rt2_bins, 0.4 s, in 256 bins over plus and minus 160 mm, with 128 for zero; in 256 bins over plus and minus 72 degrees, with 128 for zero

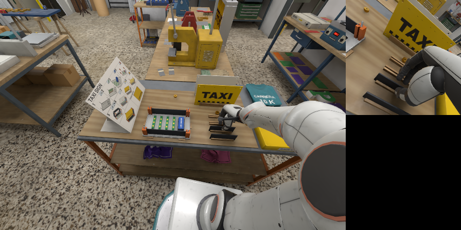R 504 -28 75, 0 0 -100, 99 12 0, 17, tips 21 47 176, 34 86 178, 9 86 178, -14 57 93, -31 55 84. Base. Head 11 51. Camera 15 171 708, 62 13 -78, 20 -98 0

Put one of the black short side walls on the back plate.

0 128 128 119 128 128 128 222 128 128 128 128 128 128 128 128 128 128 128 128 128 128 128 128 128 128 128 128
